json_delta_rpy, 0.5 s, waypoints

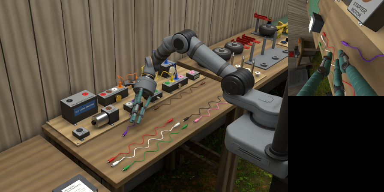R 549 269 63, -36 74 -57, 90 13 -40, 21. Base. Camera -401 1159 937, 61 -61 -50, -70 -71 1

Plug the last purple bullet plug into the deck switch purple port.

{"arm": {"position": {"x": -3.6, "y": 5.8, "z": -9.0}, "rotation": {"roll": 0.5, "pitch": 0.6, "yaw": -0.4}}}
